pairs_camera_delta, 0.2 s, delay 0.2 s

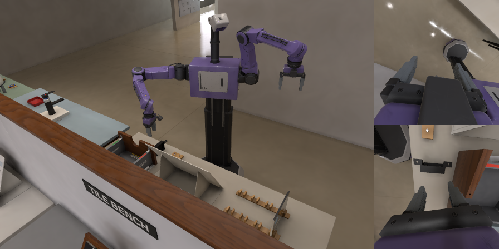R -232 49 1704, 6 82 56, -35 55 -76, 55. L 560 -202 1407, 6 83 56, -96 -10 25, 94. Base. Camera 1157, -6 -83 -56

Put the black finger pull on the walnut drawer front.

R: position x=+22 y=+17 z=+20 rotation rx=-2.6 ry=-33.7 rz=-23.2 | L: position x=+0 y=+0 z=+0 rotation rx=-0.1 ry=+0.0 rz=+0.0 | base forward=+0 left=+0 turn_left=+0.0
